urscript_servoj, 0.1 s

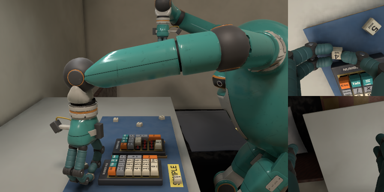R joints 125 69 -67 119 116 -98 -8, 392 -133 221, 0 0 -100, 0 100 0, 126, tips 0 -75 146, 12 74 147, -12 74 147. L joints 88 89 -75 66 -78 79 -105, 526 560 23, -1 1 -100, -22 -97 -1, 11, tips 0 16 129, 12 -13 131, -12 -13 130. Torso joints 402. Camera 337 1071 349, 11 -96 -25, -99 -12 -1
servoj([2.1772, 1.2029, -1.1714, 2.0791, 2.0236, -1.7084, -0.1474]) # right
rq_move(0) # right
set_thumb([0.000, -0.075, 0.146]) # right
set_index([0.012, 0.074, 0.147]) # right
set_middle([-0.012, 0.074, 0.147]) # right
servoj([1.5426, 1.5457, -1.3132, 1.1586, -1.3649, 1.3813, -1.8256]) # left
rq_move(232) # left
set_thumb([0.000, 0.016, 0.129]) # left
set_index([0.012, -0.013, 0.131]) # left
set_middle([-0.012, -0.013, 0.130]) # left
set_torso([0.402])

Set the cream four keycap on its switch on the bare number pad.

servoj([1.5678, 1.5692, -1.3041, 1.1883, -1.3674, 1.4155, -1.7221]) # left
rq_move(255) # left
set_thumb([0.000, 0.013, 0.127]) # left
set_index([0.012, -0.010, 0.129]) # left
set_middle([-0.012, -0.010, 0.130]) # left
